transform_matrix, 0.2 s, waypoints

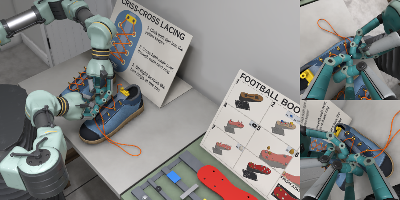R 466 10 117, 61 52 -60, -44 -40 -80, 7, tips 0 24 114, 5 2 145, -6 1 145. L 480 26 124, -15 -44 -89, -78 -50 38, 12, tips 0 -28 101, 5 -4 145, -5 -4 145. Base. Camera 533 -887 1000, 10 71 -70, 99 -14 0
right matrix: 0.660 -0.442 0.607 0.466 -0.751 -0.401 0.525 0.010 0.011 -0.802 -0.597 0.117; gripper: 0.007; thumb: 0.000 0.024 0.114; index: 0.005 0.002 0.145; middle: -0.006 0.001 0.145
left matrix: 0.609 -0.778 -0.153 0.480 -0.747 -0.500 -0.438 0.026 0.265 0.381 -0.886 0.124; gripper: 0.012; thumb: 0.000 -0.028 0.101; index: 0.005 -0.004 0.145; middle: -0.005 -0.004 0.145
base: 0.000 0.000 0.000

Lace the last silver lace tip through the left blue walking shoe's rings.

right matrix: 0.649 -0.450 0.614 0.466 -0.761 -0.395 0.515 0.010 0.011 -0.801 -0.599 0.118; thumb: 0.000 0.024 0.111; index: 0.013 0.006 0.147; middle: -0.014 0.006 0.147
left matrix: 0.609 -0.778 -0.154 0.479 -0.748 -0.499 -0.438 0.025 0.265 0.382 -0.886 0.124; gripper: 0.022; index: -0.014 -0.001 0.133; middle: 0.014 -0.001 0.133
